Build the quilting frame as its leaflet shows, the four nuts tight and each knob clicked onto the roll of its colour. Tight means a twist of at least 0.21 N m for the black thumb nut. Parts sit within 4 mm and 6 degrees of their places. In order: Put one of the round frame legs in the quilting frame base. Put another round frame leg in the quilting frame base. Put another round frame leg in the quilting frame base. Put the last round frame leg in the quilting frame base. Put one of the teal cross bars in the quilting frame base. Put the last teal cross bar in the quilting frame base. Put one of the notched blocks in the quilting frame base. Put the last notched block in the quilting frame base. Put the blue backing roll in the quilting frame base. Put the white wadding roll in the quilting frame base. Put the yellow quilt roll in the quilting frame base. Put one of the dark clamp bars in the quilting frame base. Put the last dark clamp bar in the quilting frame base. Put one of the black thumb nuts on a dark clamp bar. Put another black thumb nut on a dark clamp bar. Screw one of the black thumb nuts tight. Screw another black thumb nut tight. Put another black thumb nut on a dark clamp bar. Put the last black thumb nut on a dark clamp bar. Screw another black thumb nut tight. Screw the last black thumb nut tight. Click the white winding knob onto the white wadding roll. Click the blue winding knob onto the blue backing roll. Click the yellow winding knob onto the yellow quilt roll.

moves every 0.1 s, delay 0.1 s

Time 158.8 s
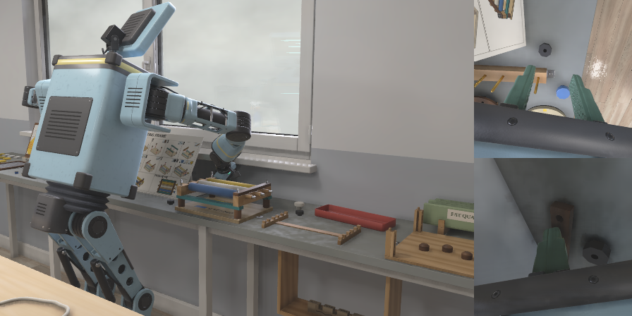C509 R494625786518582554447554435000e502543692 L347590796500600500429500430046e272521786

R522503484498501499500
R521503485
R520503485
R521503484499501499500
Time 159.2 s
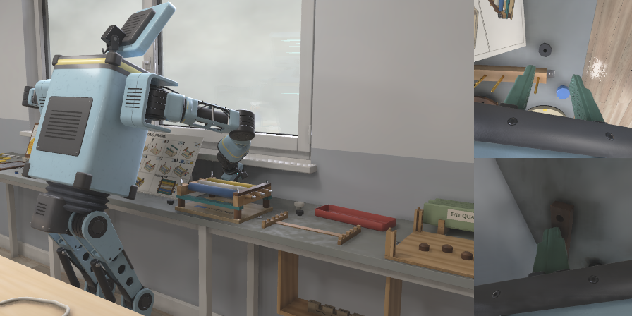C509 R504625779520583552447554435000e507541684 L347590796500600500429500430046e272521786

R521503484
R521503484499501499500
R521503484
R521503485498501499500e505494490
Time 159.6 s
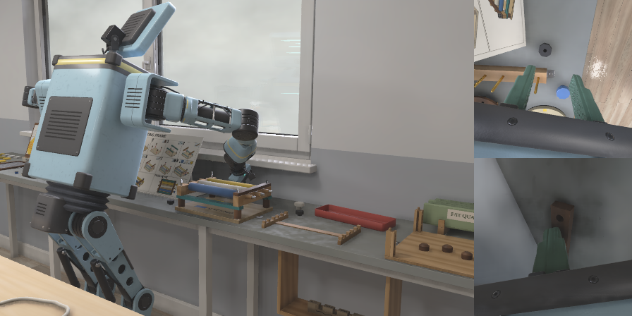C509 R513625772522583552447555435000e509540678 L347590796500600500429500430046e272521786

R521503485e505494491
R521503484e504496489
R521503484499501499500e504496488
R521503484
